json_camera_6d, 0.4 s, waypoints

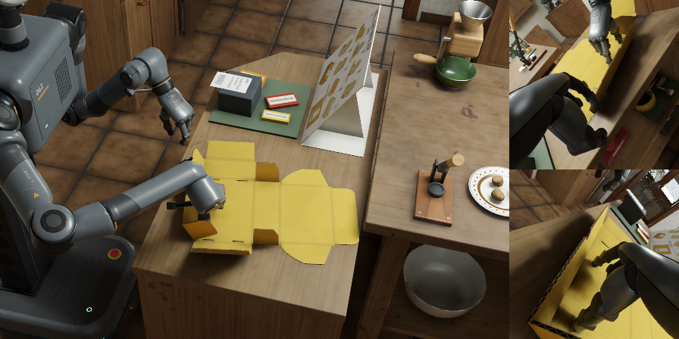R -119 119 1779, 4 69 73, 5 -73 69, 62, tips 16 -7 124, 28 99 125, 6 44 75, -13 40 67. L -218 -95 1884, -3 70 71, -79 -45 42, 22, tips 18 -20 120, 26 -73 121, 6 -45 64, -14 -43 57. Base. Camera 2179, 4 -70 -72
{"right": {"position": [-0.119, 0.119, 1.779], "rotation": [-0.998, -0.003, 0.065, 0.047, -0.727, 0.685], "gripper": 0.062, "thumb": [0.016, -0.007, 0.124], "index": [0.028, 0.099, 0.125], "middle": [0.006, 0.044, 0.075], "ring": [-0.013, 0.040, 0.067]}, "left": {"position": [-0.218, -0.095, 1.884], "rotation": [-0.614, 0.547, -0.569, -0.788, -0.453, 0.416], "gripper": 0.022, "thumb": [0.018, -0.020, 0.120], "index": [0.026, -0.073, 0.121], "middle": [0.006, -0.045, 0.064], "ring": [-0.014, -0.043, 0.057]}, "base": [0.000, 0.000, 0.000]}

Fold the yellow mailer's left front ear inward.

{"right": {"position": [-0.119, 0.127, 1.788], "rotation": [-0.998, -0.006, 0.060, 0.047, -0.709, 0.704], "gripper": 0.043, "thumb": [0.017, 0.004, 0.126], "index": [0.028, 0.090, 0.127], "middle": [0.006, 0.044, 0.070], "ring": [-0.013, 0.040, 0.062]}, "left": {"position": [-0.216, -0.095, 1.885], "rotation": [-0.615, 0.545, -0.570, -0.788, -0.455, 0.415], "gripper": 0.023, "thumb": [0.017, -0.020, 0.120], "index": [0.026, -0.074, 0.121], "middle": [0.006, -0.045, 0.064], "ring": [-0.013, -0.043, 0.057]}, "base": [0.000, 0.000, 0.000]}
